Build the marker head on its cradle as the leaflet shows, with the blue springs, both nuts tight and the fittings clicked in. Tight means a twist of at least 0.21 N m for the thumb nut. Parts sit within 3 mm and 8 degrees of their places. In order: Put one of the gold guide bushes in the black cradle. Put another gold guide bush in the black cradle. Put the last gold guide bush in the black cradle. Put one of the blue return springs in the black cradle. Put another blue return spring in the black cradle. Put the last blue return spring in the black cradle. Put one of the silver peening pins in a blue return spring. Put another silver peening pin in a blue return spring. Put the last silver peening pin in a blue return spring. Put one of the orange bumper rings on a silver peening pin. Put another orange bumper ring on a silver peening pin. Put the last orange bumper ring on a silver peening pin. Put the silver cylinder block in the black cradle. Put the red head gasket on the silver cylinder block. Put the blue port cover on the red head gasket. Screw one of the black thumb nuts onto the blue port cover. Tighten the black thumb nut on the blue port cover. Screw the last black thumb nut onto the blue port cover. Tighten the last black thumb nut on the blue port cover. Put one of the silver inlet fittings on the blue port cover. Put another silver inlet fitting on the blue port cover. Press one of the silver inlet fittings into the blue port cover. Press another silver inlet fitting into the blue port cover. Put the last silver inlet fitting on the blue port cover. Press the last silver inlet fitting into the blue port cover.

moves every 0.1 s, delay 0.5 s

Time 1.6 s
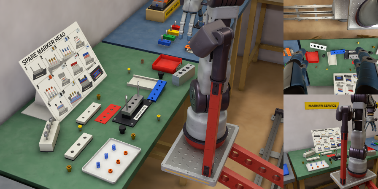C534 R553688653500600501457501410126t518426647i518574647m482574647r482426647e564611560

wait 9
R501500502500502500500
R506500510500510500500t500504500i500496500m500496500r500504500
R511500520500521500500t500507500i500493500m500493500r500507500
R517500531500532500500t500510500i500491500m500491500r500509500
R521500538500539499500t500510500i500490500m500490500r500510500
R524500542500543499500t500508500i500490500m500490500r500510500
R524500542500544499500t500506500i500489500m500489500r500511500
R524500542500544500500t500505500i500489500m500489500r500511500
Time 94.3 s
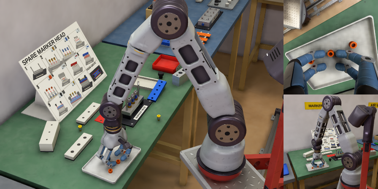C534 R475768541500600499423500437019t518482630i518518630m482518630r482482630e521623537

Rt500501498i500496497m500497498r500502498
R500495500r500502498
R500485502t500504498i500495498m500496498r500504498
R502476513500501500500
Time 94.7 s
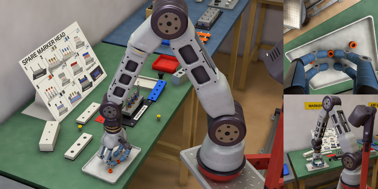C534 R475768541500600499423500437011t518487631i518514631m482513630r482488630e521623537

R504473531500504500500
R507472547500506500500i500495498
R508472557500507500500m500499500
R508471562501507500500
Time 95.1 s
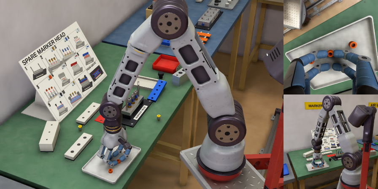C534 R475766541500600499423500437010t518486630i518513629m482510629r482491629e524621537

R508471564501508500500
R508471564501508500500
R508471564501508499500
R508471563501508499500
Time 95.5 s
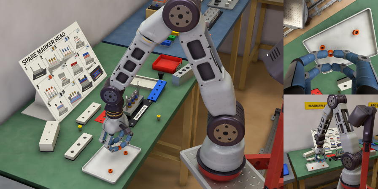C534 R477755556500600499419499441010t518487630i518513630m482508628r482493628e535617543

R508471564501508500500
R508478562500507500500
R508491558500507499500
R506506543501505499500
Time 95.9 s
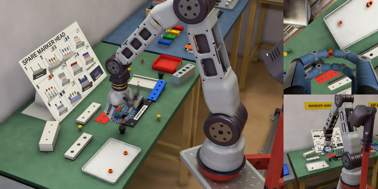C534 R481743582499600499413499451010t518487630i518513630m482508628r482493628e542616549

R503517521
R500519505
R500514500
R500507499
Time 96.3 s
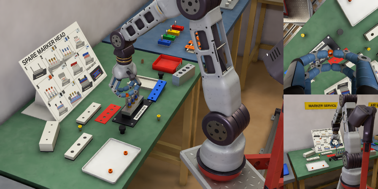C534 R485733608499600499408499460010t518487630i518513630m482508628r482493628e543617558

hold
hold
hold
R499506501
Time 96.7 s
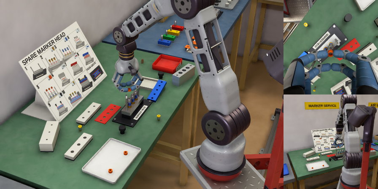C534 R486738616500600500407500463010t518487630i518513630m482508628r482493628e540620563

R499511501
R499513500
R500510500
R500508500
R500506500
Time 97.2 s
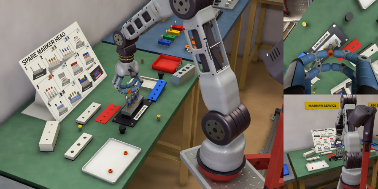C534 R486740616500600500407500463010t518487630i518513630m482508628r482493628e539620563

R500505500
R500505500
R500503500
R500502500
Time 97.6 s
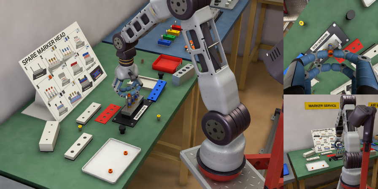C534 R486745616500600500407500463010t518487630i518513630m482508628r482493628e537621565

hold
hold
R500500500500502500500t500502499
R501500500500503500500t500501500i500498500
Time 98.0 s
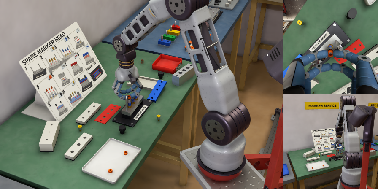C534 R486747616500600500407500463010t518487630i518513630m482508628r482493628e536622566

R500500500500501500500t500499500i500501500m500501500r500499500
R500499500500498500500
R499500500500496500500t500499500m500502500r500498500
R500498500500496500500t500499500i500501500
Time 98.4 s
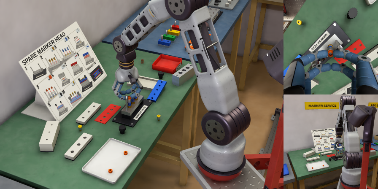C534 R486747616500600500407500463010t518487630i518513630m482508628r482493628e536622566

R500490500500499500500t500497500i500503500m500503500r500497500
R500479499500502500500t500495500i500505500m500507501r500493501
R499466495500503500500t500497500i500504500m500507502r500492502
R497460486t500499500i500501500m500506502
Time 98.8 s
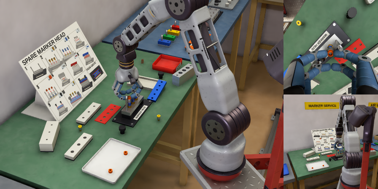C534 R486747616500600500407500463012t518486631i518514631m482508628r482492628e537622566

R494476466t500501500
R490501446500501500500r500498501
R489516436
R489520435500501500500
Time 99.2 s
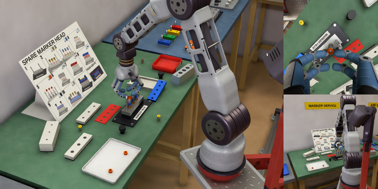C534 R486741616500600500407500463020t518482631i518517631m482513629r482487629e540619563

R489522435
R489522435499501500500
R489521436
R488521436499501501500
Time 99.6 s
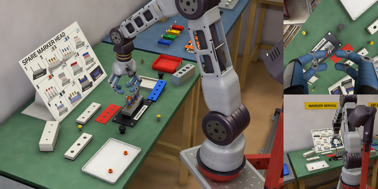C534 R482735600500600500406500465020t518482631i518518631m482517630r482483630e543616552

R488521436500502501500
R489522436
R489522438499501500500
R490522443
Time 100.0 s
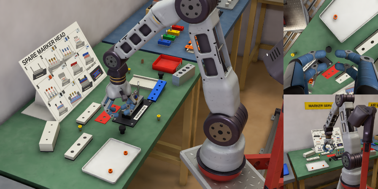C534 R478743573500600500406501466019t518482631i518518630m482517630r482482631e540616544

R492520460
R495517477
R498512490
R499507494
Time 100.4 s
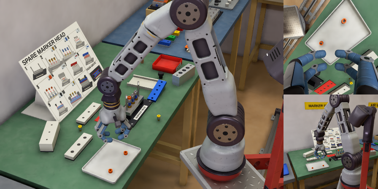C534 R473752546500600501405500468019t518482631i518518630m482517630r482482631e532618536

hold
R499501499500501500500
hold
R500500500
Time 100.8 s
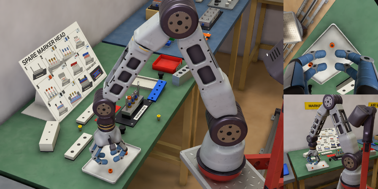C534 R470760531500600500405500468019t518482631i518518630m482517630r482482631e525621532

R500501500
R500508500
R500515500
R500517500500499500500
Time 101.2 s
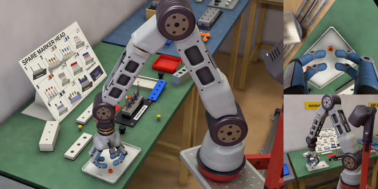C534 R470761530500600500405500469019t518482631i518518630m482517630r482482631e524621531

R500514500
R500509499
hold
R500500500
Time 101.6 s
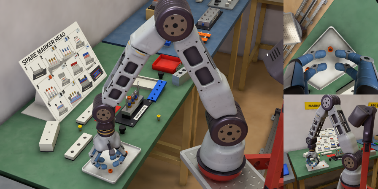C534 R470764530500600500405500469019t518482631i518518630m482517630r482482631e522622531

hold
hold
hold
Rt500504500i500497500m500497500r500504500
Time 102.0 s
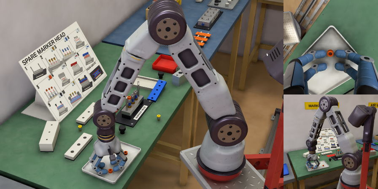C534 R470768530500600500405500468019t518482631i518518630m482517630r482482631e519624531

Rt500505500i500495500m500495500r500505500
Rt500505500i500495500r500505500
Rt500504500i500495500m500495500r500505500
Rt500499499i500498499m500499499r500501499
Rt500501498i500495497m500497498r500503498
R501497502500501500500m500497498r500503498
R501490506t500504498i500495497m500496498r500504498
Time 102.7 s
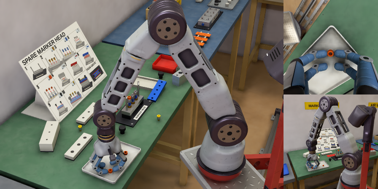C534 R470768530500600500405500468013t518486631i518515631m482514630r482486631e519624531

R504483517501503501500i500495498m500497499
R507481531502505501500
R511480544502507500500t500504499r500501500
R512478553503509500500
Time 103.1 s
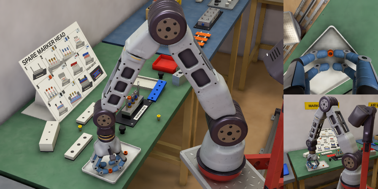C534 R470768530500600500405500468011t518486630i518513630m482511629r482489629e519624531

R513476557503509501500
R513476558504509501500
R513476558504510500500
R513476558504510499500
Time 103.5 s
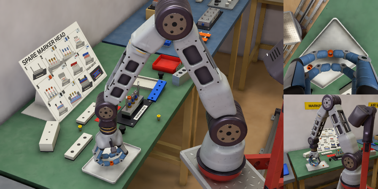C534 R472761540499600502404499473010t518486630i518513630m482508628r482492628e527620536

R513476558504510500500
R513476558504509500500
R513476558504509500500
R513477558504510499500
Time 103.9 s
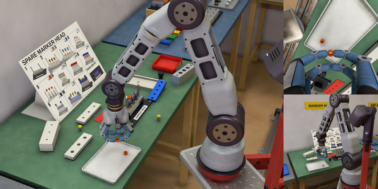C534 R477751563498600505401499486010t518487631i518513630m482508628r482493628e538616543

R513476558505510499500
R512476558505509499500
R511485555504509499500
R510501549503508499500
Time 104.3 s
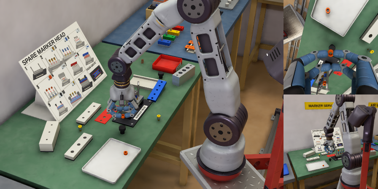C534 R483741587499600510400499500010t518487631i518513630m482508628r482493628e545614548

R508514535503506499500
R504519517
R500517504
R499512500
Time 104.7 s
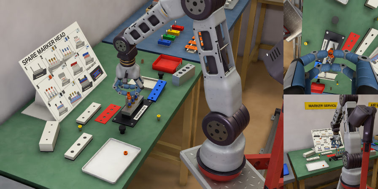C534 R489731611502599515401500513010t518487631i518513630m482508628r482493628e547615553

R500506500
hold
hold
hold
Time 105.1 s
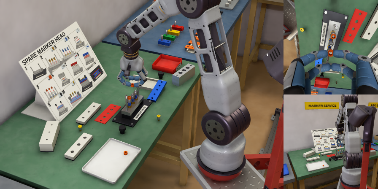C534 R492737623504598517402500520010t518487631i518513630m482508628r482493628e543618560

R499505500
R499510500
R500512500
R500510500
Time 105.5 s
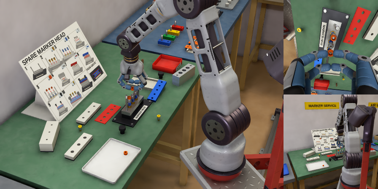C534 R492739623504598518402500520010t518487631i518513630m482508628r482493628e542618560

R500508500
R500506499
R500505499
R500505500
hold
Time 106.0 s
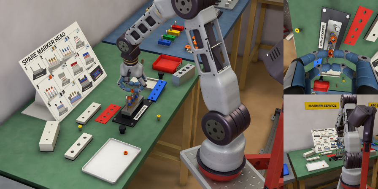C534 R492743623504598518402500520010t518487631i518513630m482508628r482493628e540619562

hold
hold
R500500500500502500500t500502499i500497499
R500500500500503500500t500501500i500499500
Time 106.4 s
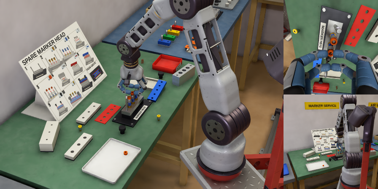C534 R492745623504598518402500520010t518487631i518513630m482508628r482493628e539620563

R500500500500501500500t500499500i500501500m500501500r500499500
R500500500500497500500
R500500500500496500500t500499499i500501499m500502500r500498500
R500498500500497501500t500498499i500501499m500502500r500498500
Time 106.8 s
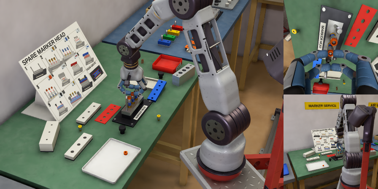C534 R492746623504598518402500520010t518487631i518513630m482508628r482493628e539620563

R500490500t500495500i500505499m500506500r500494500
R500479499500501500500i500504500m500507501r500493501
R499467495t500498501m500506502r500493502
R498461489499496500500i500500501m500504502
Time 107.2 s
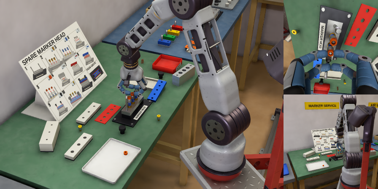C534 R492746623504598518402500520013t518486631i518515631m482508628r482492628e539620563

R496476474498480500500t500501500
R494498458496465500500m500502501
R493515448496456499500
R492520445496454499500
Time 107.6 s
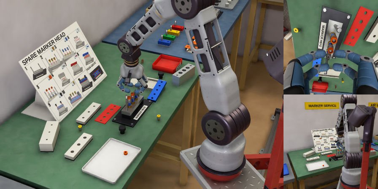C534 R492740623503598518402500519021t518481631i518518630m482514628r482486629e543618559

R492523443495454499500
R492523442495455498500
R491523442496455497500
R491523442497454497500
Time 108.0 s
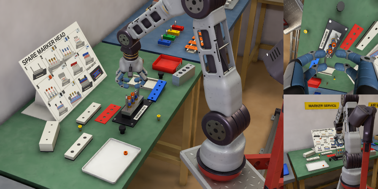C534 R490733610498599515401500485020t518482631i518518631m482517630r482483630e549614551

R491523443497454497500
R491522443498455497500
R491522446498456496500
R492522451499460496500
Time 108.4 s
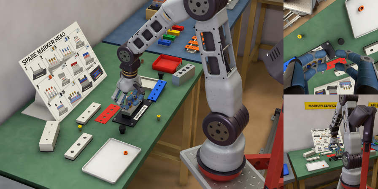C534 R486742586494600507431500428020t518482631i518518631m482518630r482483630e547614546

R494521465499472498500
R497517480499485499500
R498511492499494500500
R499506496
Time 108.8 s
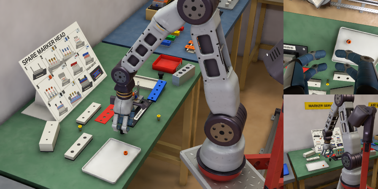C534 R482752562496600501489501401020t518482631i518518631m482518630r482483630e539616542

R500503498500499500500
hold
hold
hold
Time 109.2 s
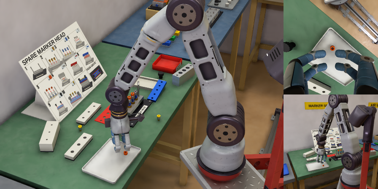C534 R480759549500600500524500403020t518482631i518518631m482518630r482483630e531618540

R500507500
R501515501
R501518500
R501515500
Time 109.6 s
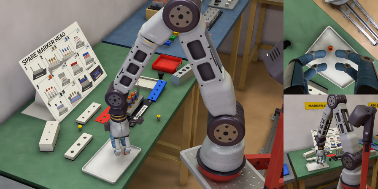C534 R480761549500600500525500403020t518482631i518518631m482518630r482483630e530618539

R500509500
hold
hold
Rt500502500i500498500m500498500r500501500
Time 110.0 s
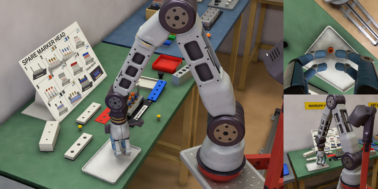C534 R480765549500600500525500403020t518482631i518518631m482518630r482483630e526620540

Rt500505500i500495500m500495500r500504500
Rt500505500i500495500
Rt500504500i500495500m500495500r500504501
Rt500498500i500500499m500495500r500504501
Rt500500499i500497498m500499499r500501499
Rt500502498i500494497m500497498r500503497
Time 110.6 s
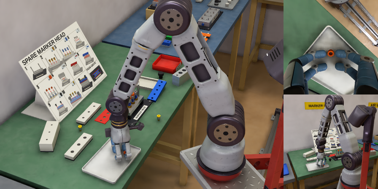C534 R480768549500600500525500403018t518483631i518517631m482517630r482483630e524622541

Rt500504498
R500498500t500504498m500497498r500503498
R500490500t500504498i500495498
R500478500t500504498r500502500
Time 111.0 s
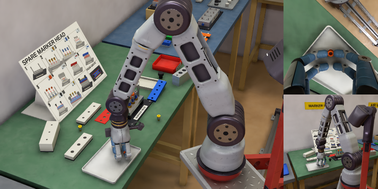C534 R480768549500600500525500403013t518485631i518514631m482511631r482488631e524621541

R500462500m500499500
R501451504500502500500
R503450520500511500500
R505458539499520499500
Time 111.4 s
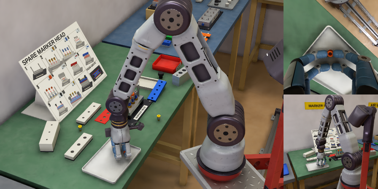C534 R480767549500600500525500403011t518486630i518513630m482509628r482491628e526621540

R507471555499529499500
R509483564500534499500
R510489568501536499500
R510491569501536499500
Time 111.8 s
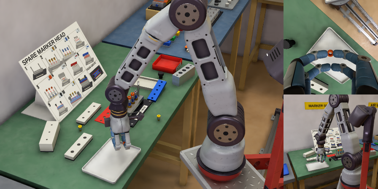C534 R480750550499600500523500403010t518486630i518513630m482508628r482492628e542614539

R510491569501536499500
R510491569501536499500
R510490569501536499500
R510492569501536499500
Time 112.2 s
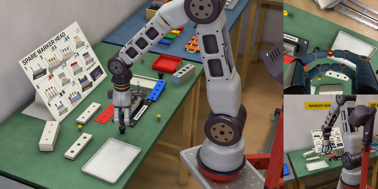C534 R484739573500600499481499402010t518486630i518513630m482508628r482492628e547614545

R509497566501535499500
R508503559501532500500
R505512538502521500500
R502518517
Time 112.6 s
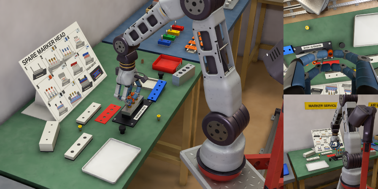C534 R488735602500600498435499424010t518486630i518513630m482508628r482492628e546616555

R500516503
R500510501
R500504500500500500500
hold
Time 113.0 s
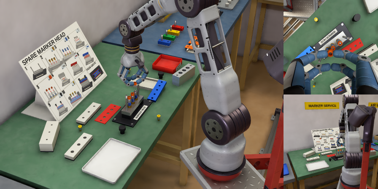C534 R492734627499600499407499463010t518486630i518513630m482508628r482492628e543620568

hold
hold
R499505500
R499510500501499500500
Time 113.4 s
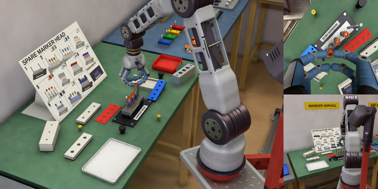C534 R493740630500600500406500465010t518486630i518513630m482508628r482492628e541622570

R499512500
R500510500
R500508500
R500506500
R500505500
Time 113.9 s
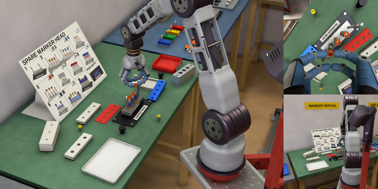C534 R492741630500600500406500465010t518486630i518513630m482508628r482492628e540622571

R500505500
hold
hold
R500500500
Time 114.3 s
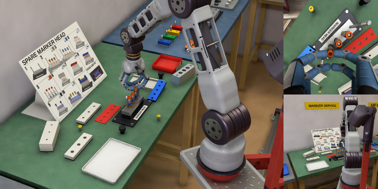C534 R492745629500600500406500465010t518486630i518513630m482508628r482492628e539623572

hold
Rt500503499i500496499
R500500500500502500500t500501500i500499500
R500500500500503500500t500499500i500500499
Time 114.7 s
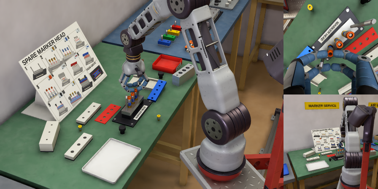C534 R492747630500600500406500465010t518486630i518513630m482508628r482492628e538624573

R500500500500501500500i500500499m500501500r500499500
R500500500500498500500t500499499i500501499m500502500r500498500
R500500500500496500500t500499499
R500499500500496500500t500497500i500503500m500504500r500496500
R500490500500499500500t500494500i500507500m500509501r500491501
